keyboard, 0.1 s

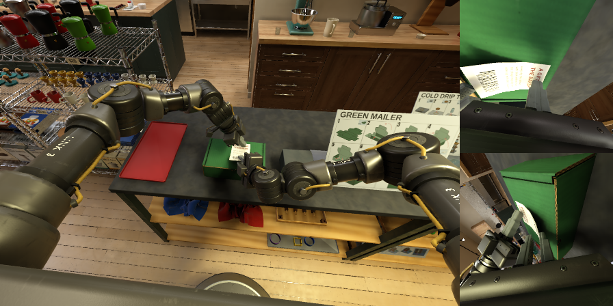R 42 545 422, -31 51 81, -8 83 -55, 14. L 55 563 525, 45 88 13, 13 -21 97, 0. Base. Camera 656, 0 76 64, 100 0 0

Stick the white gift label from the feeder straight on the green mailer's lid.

R> d16 r9 s10 z26 L> a1 r6 s3
